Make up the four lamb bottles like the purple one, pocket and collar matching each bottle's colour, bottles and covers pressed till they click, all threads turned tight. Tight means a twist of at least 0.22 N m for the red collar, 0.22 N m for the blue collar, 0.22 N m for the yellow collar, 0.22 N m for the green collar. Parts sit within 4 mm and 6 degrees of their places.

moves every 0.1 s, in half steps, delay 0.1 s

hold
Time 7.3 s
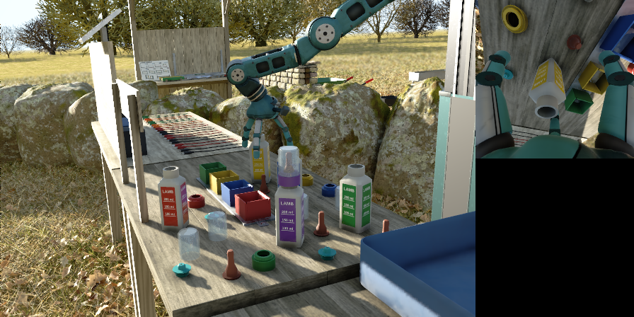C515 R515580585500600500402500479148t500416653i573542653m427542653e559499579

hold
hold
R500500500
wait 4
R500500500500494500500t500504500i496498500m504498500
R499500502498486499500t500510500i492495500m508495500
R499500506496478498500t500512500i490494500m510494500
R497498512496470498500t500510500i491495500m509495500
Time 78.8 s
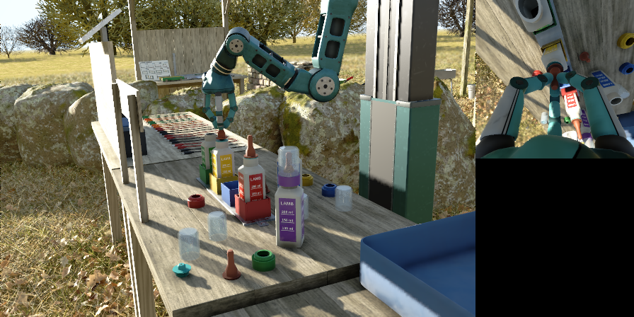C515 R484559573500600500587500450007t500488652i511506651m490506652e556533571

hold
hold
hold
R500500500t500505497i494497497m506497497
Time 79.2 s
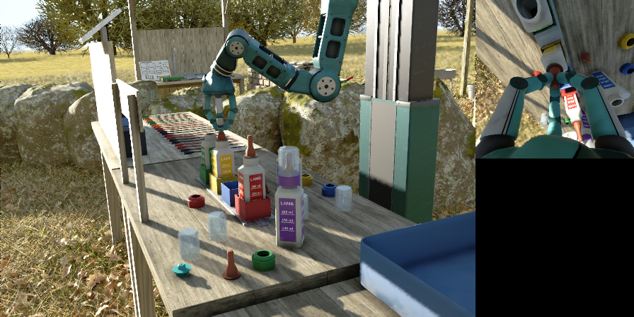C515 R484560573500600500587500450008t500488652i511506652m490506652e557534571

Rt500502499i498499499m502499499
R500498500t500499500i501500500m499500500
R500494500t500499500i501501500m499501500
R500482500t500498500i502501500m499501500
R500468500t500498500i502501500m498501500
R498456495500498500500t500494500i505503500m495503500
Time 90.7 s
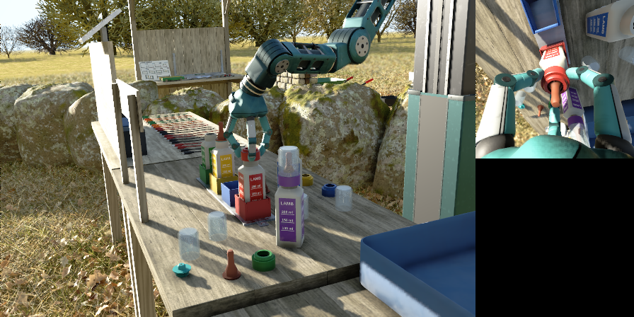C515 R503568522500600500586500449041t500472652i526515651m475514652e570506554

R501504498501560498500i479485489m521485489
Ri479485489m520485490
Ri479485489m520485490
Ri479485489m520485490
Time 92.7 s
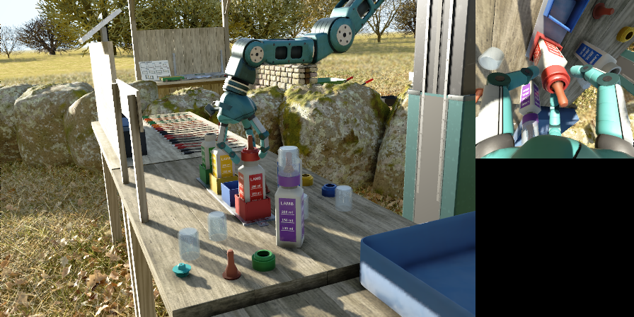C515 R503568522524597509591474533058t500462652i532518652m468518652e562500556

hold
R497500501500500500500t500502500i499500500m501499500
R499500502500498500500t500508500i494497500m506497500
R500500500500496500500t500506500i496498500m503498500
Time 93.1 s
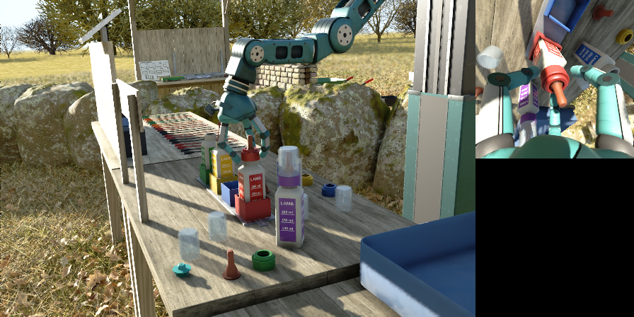C515 R503568522524597509590474534056t500463652i532518652m469518652e562500556

R502500501500500500500t500505499i493496499m507496499
R502500501500522500500t500511496i486492495m514492495
R501500503500552500500t500518493i478487490m522487490
R501500503500582500500t500518493i478487490m521488490
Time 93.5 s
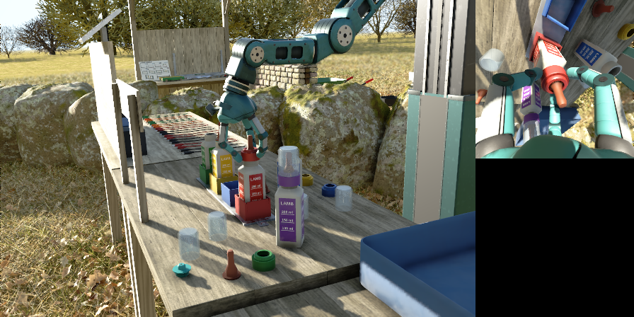C515 R504568522525597506594474524044t500469652i526515651m475515651e562500556

R501500503501604498500
R503498503501614498500i479488490
R505500504502616501500
R505500502502616501500
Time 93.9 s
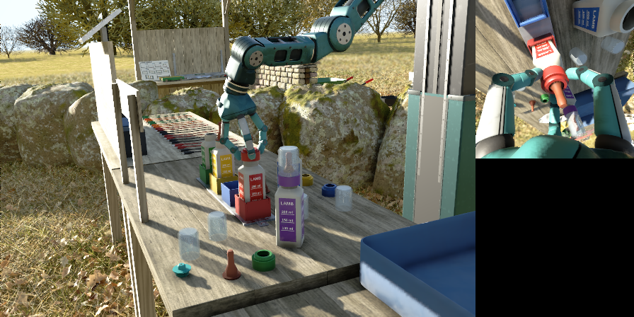C515 R503568522523596487583474451043t500469651i526515651m475514651e561499556

R505500502500614500500
R505500502501614498500
R506498501501616498500
R507500499500614500500
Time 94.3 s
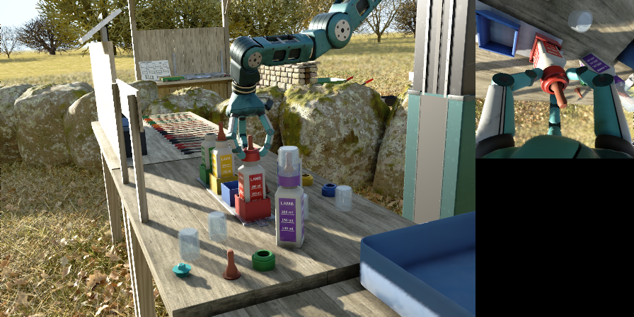C515 R504568522504597475515474404042t500470651i526515651m475514651e560497554

R507500499500614500500
R505498498498616499500
R506500496498616499500
R504500495500616500500
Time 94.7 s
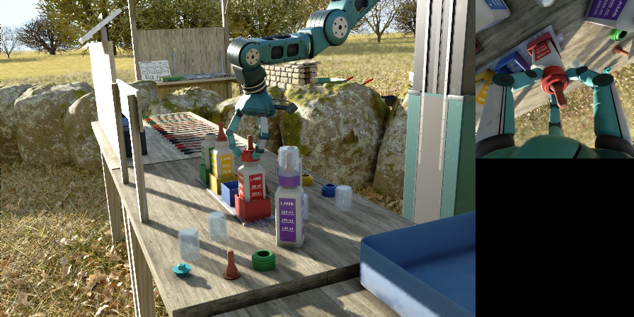C515 R504568522485597479444474421042t500470651i525515651m475514651e558495554

R504500495500614500500
R502500495500614500500m520487489
R502500495497616501500
R501500494499616502500i480487490m521487489
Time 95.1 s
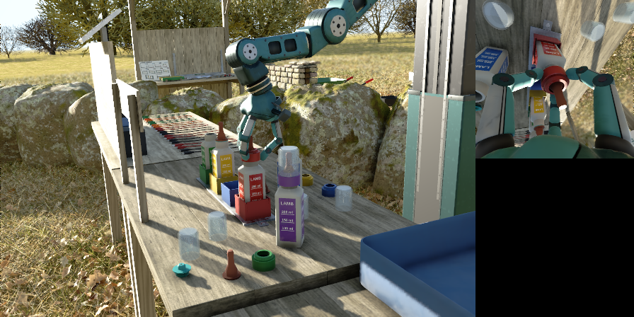C515 R504568522475597502403475502042t500470651i526515651m475514651e557494554

R500500496499616502500i480487490m520487489
R500500496499616502500i480487490m520487489
R498500495499618502500i480487490m520487490
R497500497499616502500i479487490m520487490
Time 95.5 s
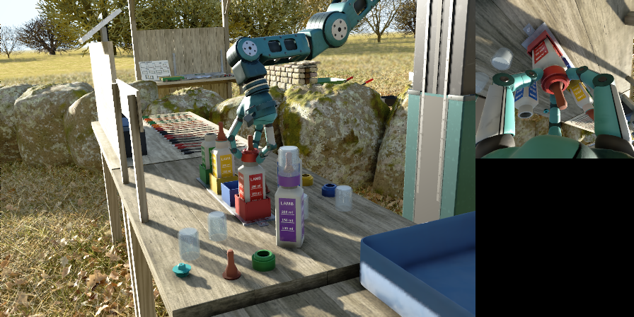C515 R504569522485597521440474576042t500470651i526515651m475514651e558497556

R497500497501616503500i479487490m520487490
R496500498501616503500i479487490m520487490
R497500501500616504500i479487490m520487490
R497500501501616503500i479487490m520487490
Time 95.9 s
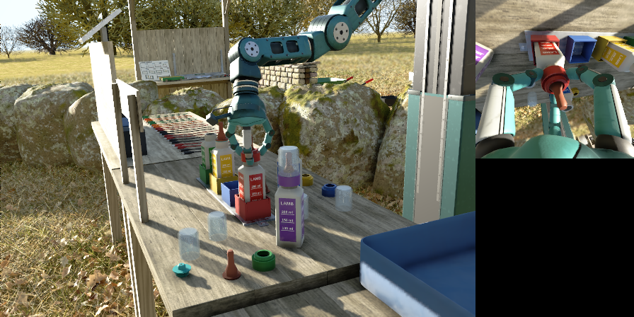C515 R504569522507596526521473594042t500470651i526515651m475514651e560498556

R497500501501608503500i480487490m520487490
R498500499501568503500i479487490m520487490
Ri480487490m520487490
Ri480487490m520487490
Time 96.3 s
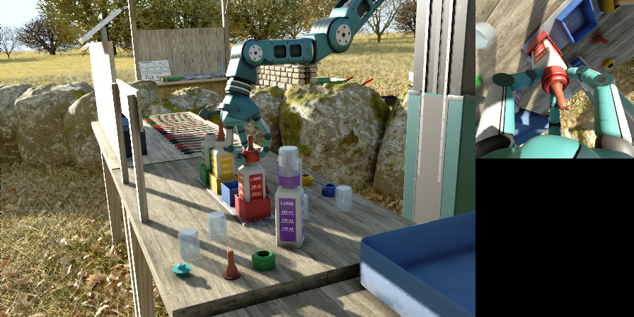C515 R504569522520596517572474564042t500470651i526515651m475514651e561500557

Ri480487490m520487490
Rt500512496i484490493m515490493
R500498500500502500500t500504499i494496498m505496498
R500498500500504500500t500499500i501500500m499500500
R500500500502504501500t500499500
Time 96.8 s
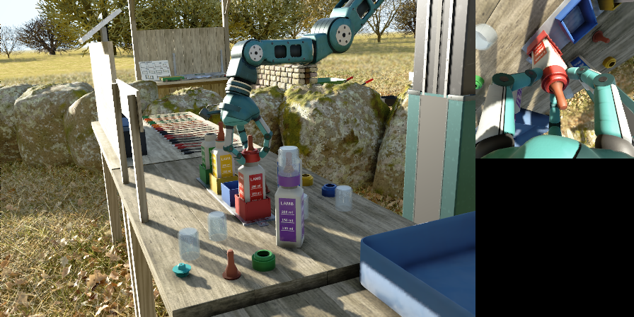C515 R504569522521596517573474563044t500469652i527515651m475515651e561500557

R500500500502500501500t500499500i501501500m499501500
R500500500499476502500t500498500i501501500m498501500
R500500500499448502500t500497500i502501500m497502500
R501500498500418500500
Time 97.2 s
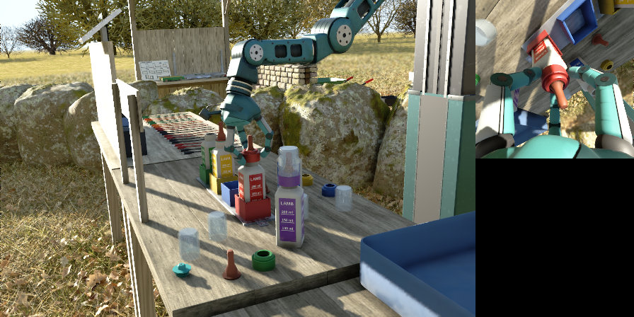C515 R504569522518596519566474571049t500466652i529517652m473516652e561500557

R501498498500396500500m498501500
R502498501500386500500i501501500m497501500
R502500501500384500500
R502500501498384499500t500499500i501501500
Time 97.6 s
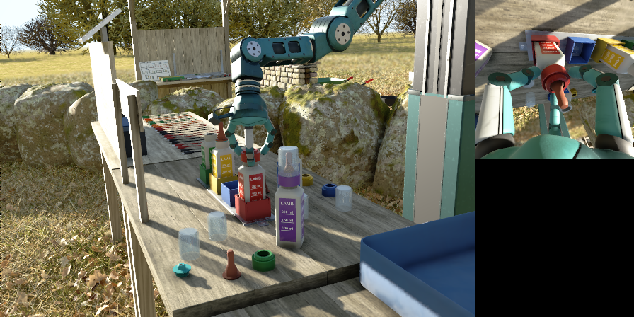C515 R504568522499596527496473596054t500464652i531518652m470517652e561499557

R502498501498386499500i501501501m498501501
R501498503500384500500
R503500503500384500500t500499501
R501500503501386498500
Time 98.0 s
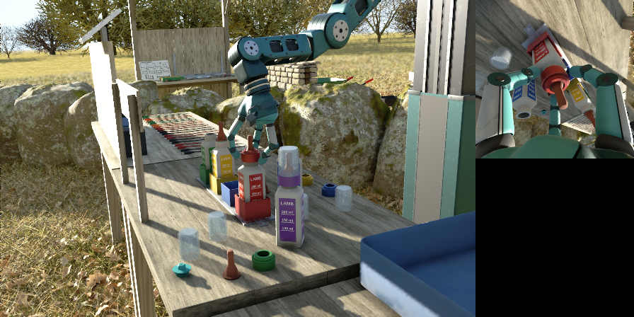C515 R504568522479596516423474558057t500463652i532518653m468519653e559497556

R501500503501386498500
R499500502500384500500
R500500504500384500500
R498498504501384498500
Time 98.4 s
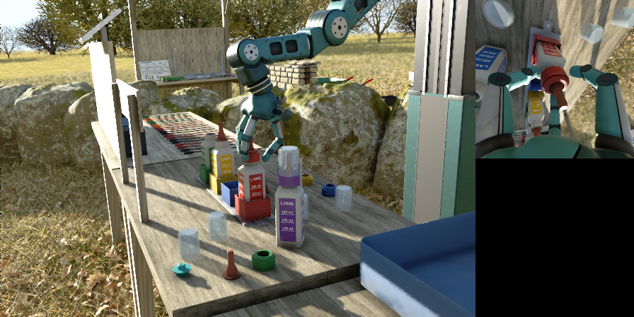C515 R504569522474596495406474478058t500463653i532518653m468519653e558495555

R499500502501384498500
R497500501500386500500
R497500501500386500500
R498500499501384498500
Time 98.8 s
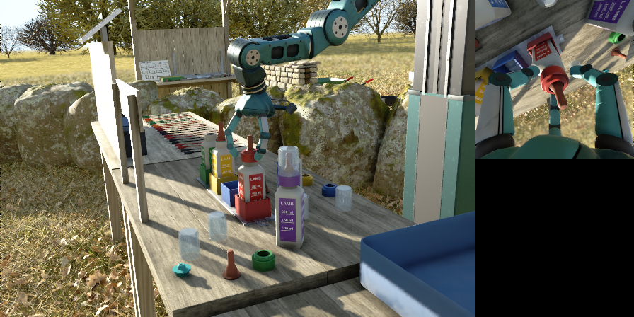C515 R504568523488597477457474414058t500463653i532518653m468519653e558495554

R498500499500384500500
R496500498500384500500
R498500499500384500500
R497498497500386500500
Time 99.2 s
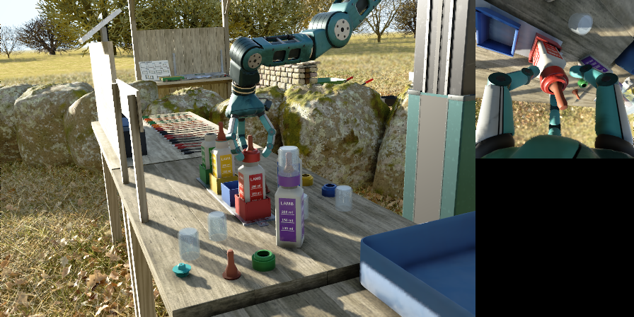C515 R504568522511597476539474412058t500463653i532518653m468519653e559497554

R499502497500386500500
R499500497500384500500
R499500497500384500500
R500500496498384499500
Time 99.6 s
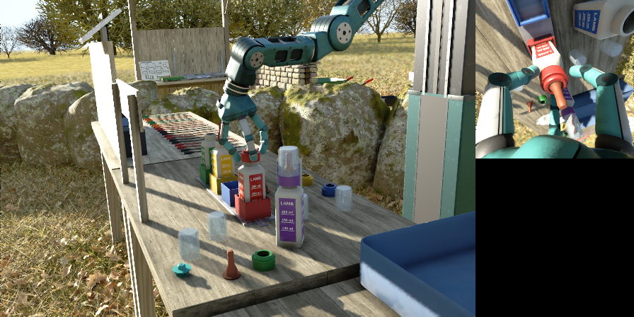C515 R504568522526596494593474474058t500463653i532518653m468519653e561499555

R501500498498392499500
R500500500499434502500
hold
hold
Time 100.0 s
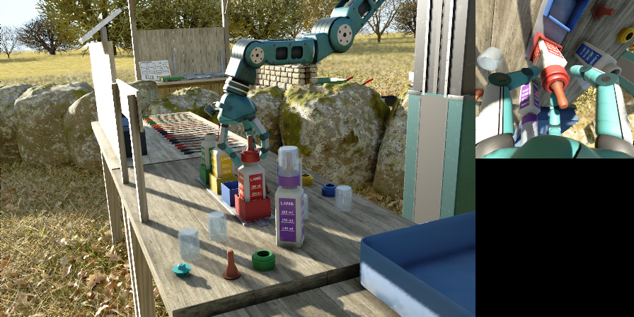C515 R504568522524597509591474533058t500463653i532518653m468519653e562500556

hold
R499500502500498500500t500506500i495497500m505497500
R500500500500496500500t500511500i491495500m510495500
R500500500500496500500t500506498i493496498m507496498
R500500500500500500500t500512496i485492494m514492494
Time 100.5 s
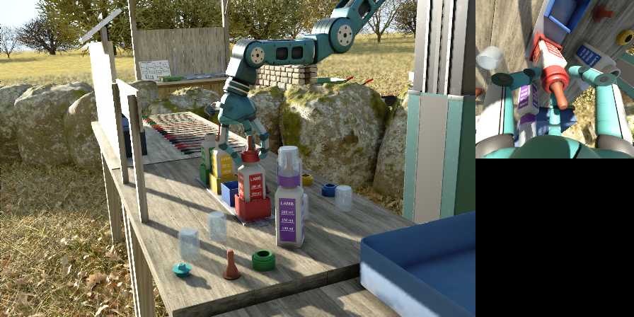C515 R504568522524597510590474535048t500468653i528516653m472516653e562500556

R502500501500522500500t500518492i478487488m521488489
R501498503500552500500t500519492i477486488m522488489
R501498503501582498500m521488490
R503498503501604498500t500518493
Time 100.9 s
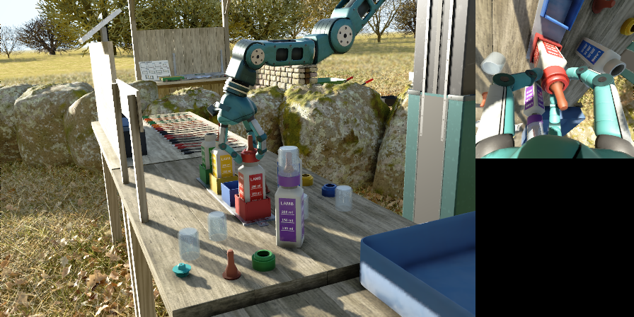C515 R503569522525597505595474518043t500470652i526515652m475514651e562501556

R503498503500614500500
R505498504502616501500
R505498502503616499500
R505498502501616498500
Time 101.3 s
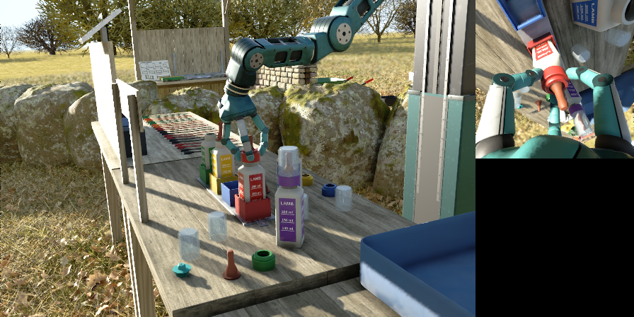C515 R503569522521597484577474442042t500470652i526515652m475514651e561499555

R506498501500616500500
R506498501500616500500
R507498499501616498500
R507498499501616498500
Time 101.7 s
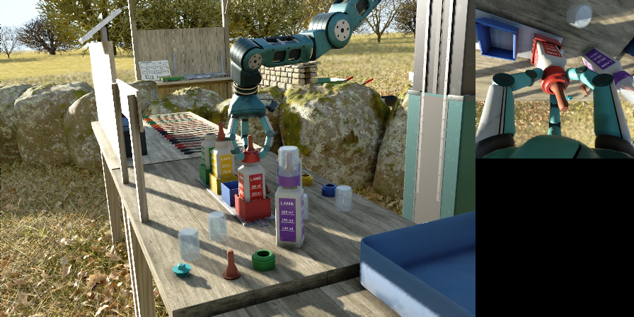C515 R504569523501597474504474403042t500470652i526515651m475514651e560497554

R506498496500614500500
R506498496500614500500
R504498495498616499500
R504498495497616501500
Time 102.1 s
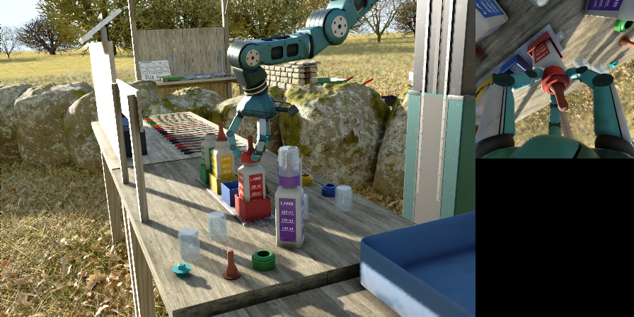C515 R504569523481597484428475435042t500470652i526515651m475515651e558495554

R502498495499614502500
R501498494500614500500
R501498494497616501500
R500498496497616501500
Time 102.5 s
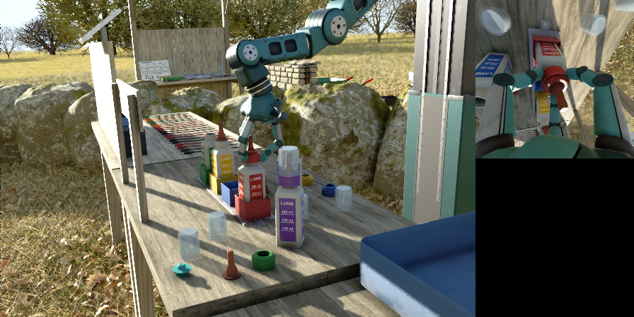C515 R504569522475597505404474513042t500470651i526515651m475515651e557494554

R498498495499616502500
R497498497501616503500
R497498497498618504500
R496498498498618504500
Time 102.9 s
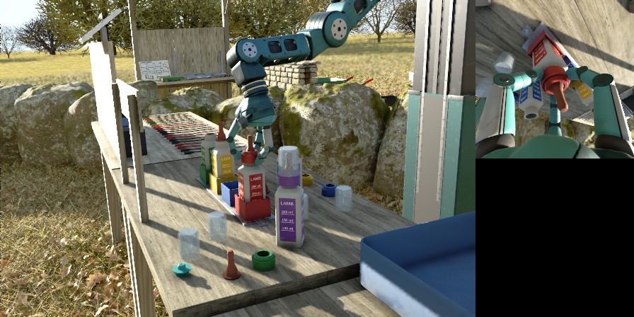C515 R504569522488596523449474582042t500470652i526515651m475514651e558497556

R496498498501616503500
R496498500501616503500
R497498501501616503500
R497498501501606503500
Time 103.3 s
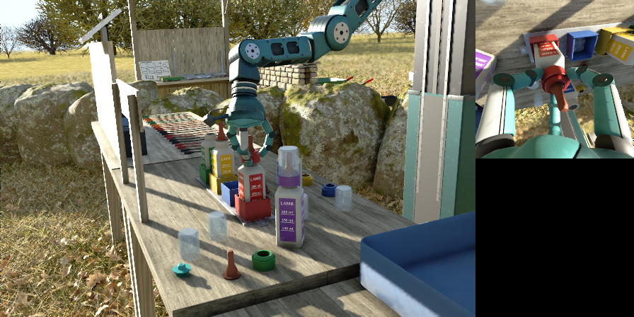C515 R504569522510596525531473591042t500470652i526515651m475514651e560499557

R497498501501566503500
R500498500501524503500
hold
hold
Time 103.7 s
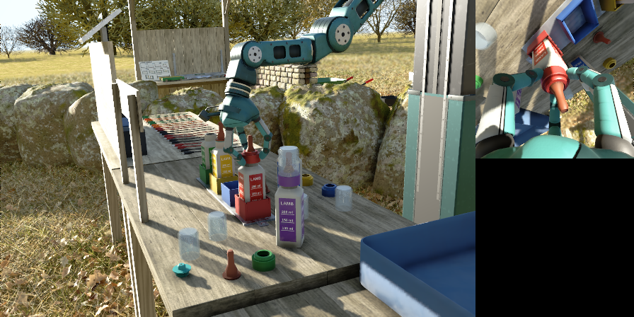C515 R504569522521596516572474564042t500470652i526515651m475514651e561500557

R500498500502502501500t500513496i483489493m516491493
R500498500502504501500t500504499i494496498m506497498
R500498500501504503500t500499500i501500500m499500500
R500498500501498503500t500499500m499501500
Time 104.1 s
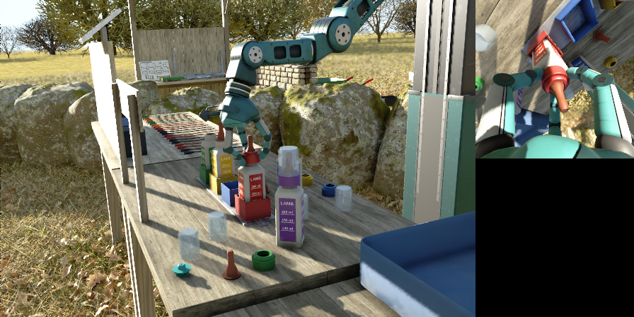C515 R504569522521596516574473562043t500470652i526515652m475514652e561500556

R500500500502476501500t500499500i501500500m498501500
R500500500502448501500t500498500i501501500m498501500
R503498499500418500500t500497500i502501500m497502500
R504500500500396500500i502501500
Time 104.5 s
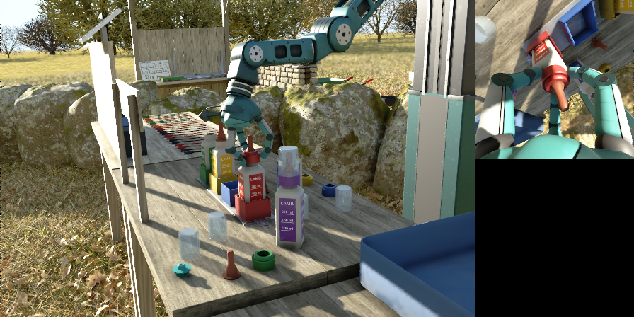C515 R504569522517596521561473575048t500467652i529517652m473516652e561500556

R502500501500386500500i502501499
R502500501498384499500
R502498501498384499500m498501500
R501498503500384500500t500499500i501500500
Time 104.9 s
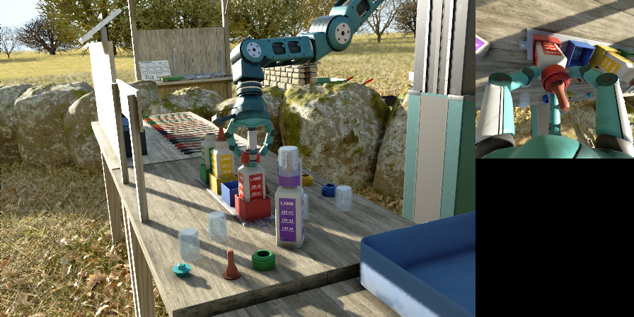C515 R504569522497596526486474595053t500465652i531518652m471517652e560499556

R501500503500384500500i501500501m498501500
R501500503501384498500t500499500
R501500503501386498500t500499500
R501498503500386500500
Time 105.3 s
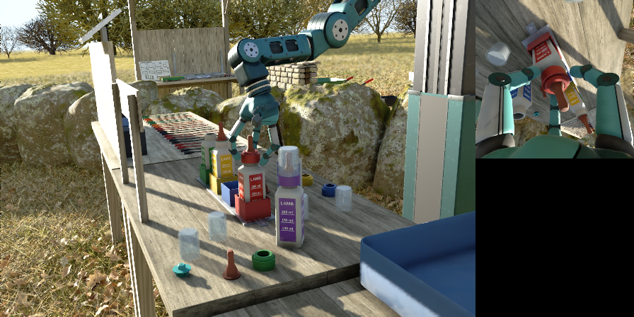C515 R504569522478596514417474549056t500464652i532518652m469518652e558496555

R500500504500384500500
R500500504501384498500
R499498502501386498500
R497500501501386498500
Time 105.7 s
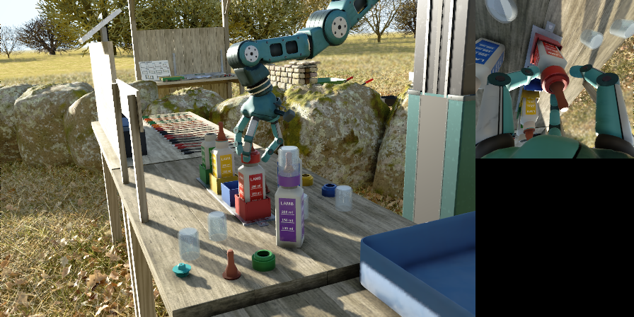C515 R504569522475597492409474468057t500463652i532519652m468518652e558495554

R497500501500384500500
R497500501500384500500
R497500501500386500500
R498500499500384500500
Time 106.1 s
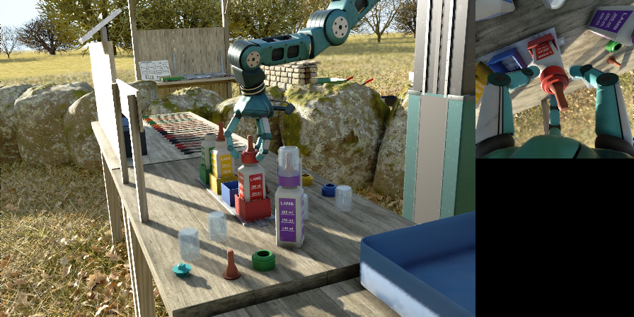C515 R504569522491597476466474409057t500463652i532519652m468518652e558495554

R498500499500384500500
R497500497500384500500
R497500497500386500500
R499500497500384500500
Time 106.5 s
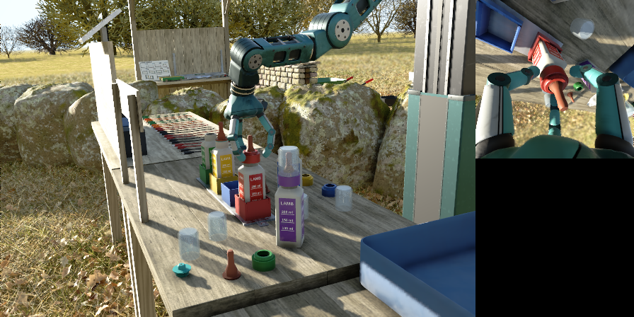C515 R504569522513597477548474417057t500463652i532519652m468518652e560497555

R499500497500384500500
R499500497500386500500
R499500497500386500500
R501500498500394500500
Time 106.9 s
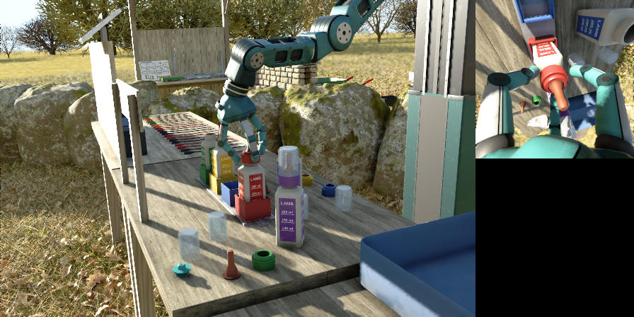C515 R504569522526596496595473484057t500463652i532519652m468518652e561499555

R500500500499434502500
hold
hold
R500500500
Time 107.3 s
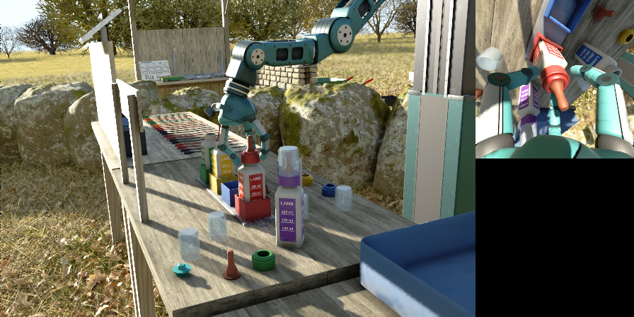C515 R503569522524597510591474533057t500463652i532519652m468518652e562500556

hold
hold
R500500500500498500500t500502500i498499500m501499500
R500500500500496500500t500508500i493496500m506496500
R500500500500494500500t500502500i497498500m502499500
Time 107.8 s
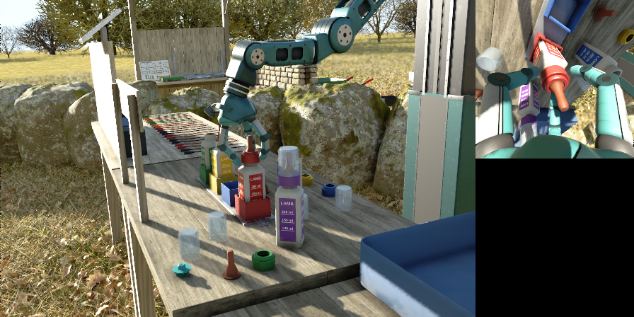C515 R503569522524597509591474534056t500463652i532518652m468518652e562500556

R500500500500500500500t500511497i486492495m514492496
R501500503500524500500t500520492i475486487m525486488
R501500503500552500500t500527488i467481481m532482482
R501498503501582498500m530483482
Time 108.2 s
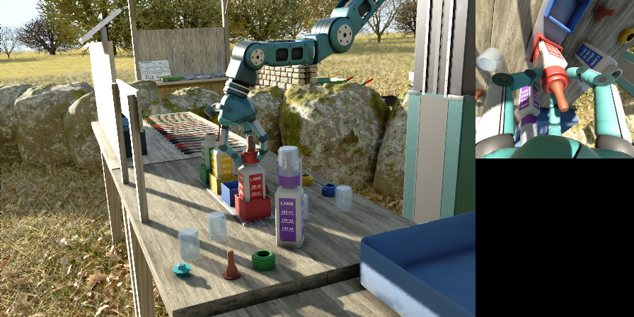C515 R503569522525597508592474529043t500469652i526515651m475515651e562500556

R501498503501604498500i470482482
R503498503500614500500
R505498504502616501500
R505498502501616498500
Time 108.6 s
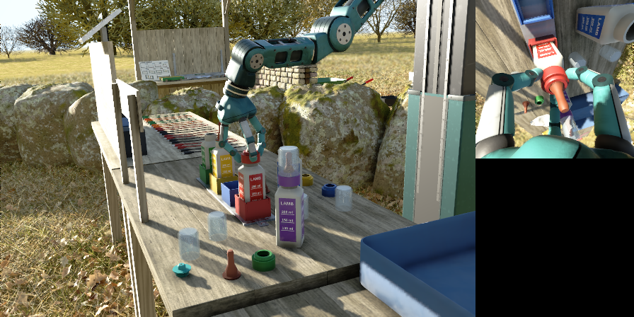C515 R503570522524597489588474460042t500470651i525514651m475514651e561499556

R505498502501616498500
R505498502501616498500
R506498501500614500500
R507498499500614500500
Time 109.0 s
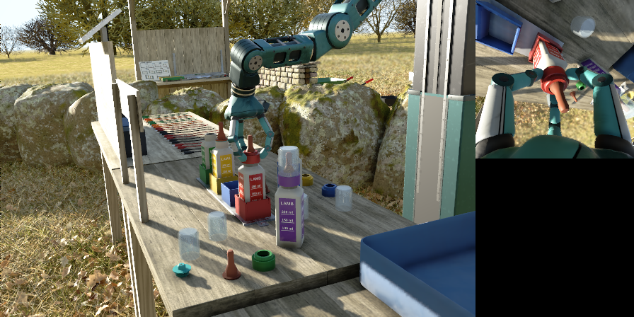C515 R504570522507597475525475407042t500470651i525514651m475514651e560497554

R507498499498614499500
R505498498498616499500
R506498496498616499500
R504498495498616499500
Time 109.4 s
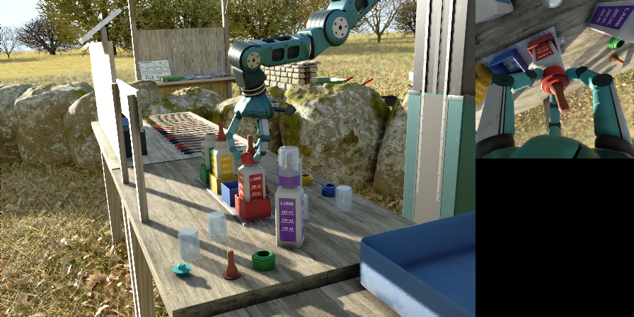C515 R504570522485597479444474421042t500470651i525514651m475514651e558495554

R504498495498616499500
R502498495500616500500
R502498495499616502500
R501498494499616502500
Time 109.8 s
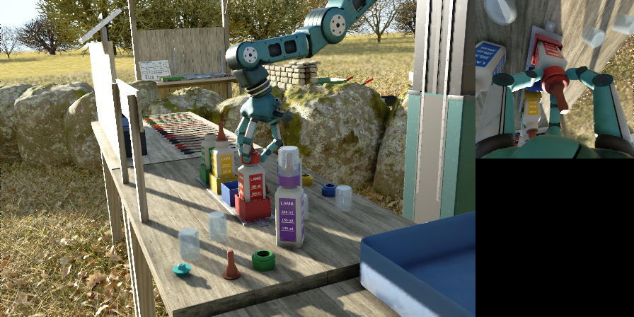C515 R504570522475597499403475492042t500470651i525514651m475514651e557494554

R500498496499614502500
R498498495498616504500
R497498497498616504500
R497498497498616504500
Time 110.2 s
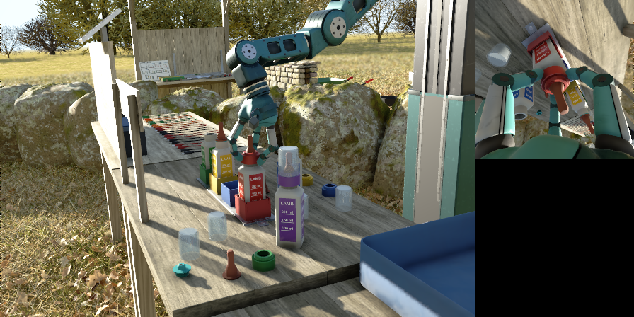C515 R504570522483597520432474569042t500471651i525515651m475514651e558496555

R496498498501616503500
R496498498501616503500
R496498500501616503500
R497498501501616503500
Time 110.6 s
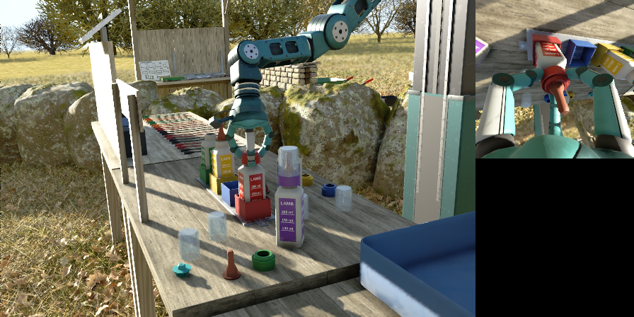C515 R504570522505596526510473596042t500470651i525515651m475514651e560498556

R497498501503610503500
R498498499503568503500
R500498500501522503500
R500498500501504503500
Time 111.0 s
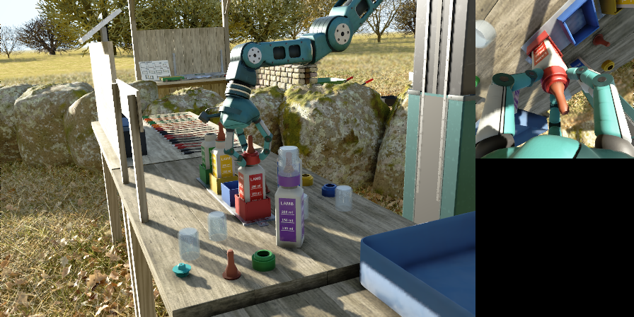C515 R504570522521596517571473565042t500470651i525515651m475514651e561499556

hold
hold
R500498500502502501500t500518493i476486488m524486488
R500498500502504501500t500506498i491495497m509495497
